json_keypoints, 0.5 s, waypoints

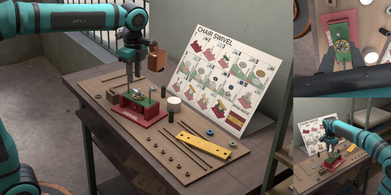R 520 -113 158, 1 0 -100, 98 18 1, 32. Camera -212 -989 757, 57 63 -52, 74 -67 0
{"arm": {"points": [519.3, -112.5, 277.8, 494.5, -117.3, 157.7, 545.4, -108.2, 158.0]}}

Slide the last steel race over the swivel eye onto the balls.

{"arm": {"points": [573.9, -41.3, 253.0, 551.5, -69.1, 132.9, 597.6, -14.2, 133.0]}}
